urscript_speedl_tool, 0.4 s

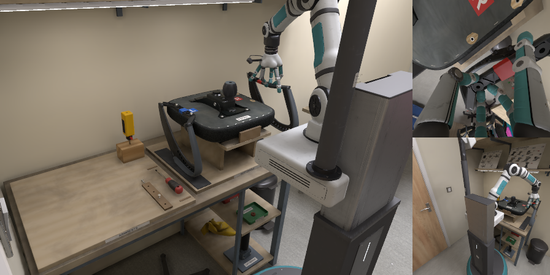R 316 463 1467, 8 100 6, 81 -10 58, 23, tips 0 -20 144, 98 -32 141, 12 15 146, -12 16 145, -89 -29 145. Base. Camera 791, 1 46 89, 100 -2 0

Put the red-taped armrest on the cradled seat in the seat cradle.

speedl(in_tool([0.066, -0.097, 0.035, 0.00, 0.00, 0.00]), a=5)
rq_move(242)
set_thumb([0.000, 0.000, 0.000])
set_index([0.000, 0.000, 0.000])
set_middle([0.000, 0.000, 0.000])
set_ring([0.000, 0.000, 0.000])
set_little([0.000, 0.000, 0.000])
set_base([0.000, 0.000, 0.000])
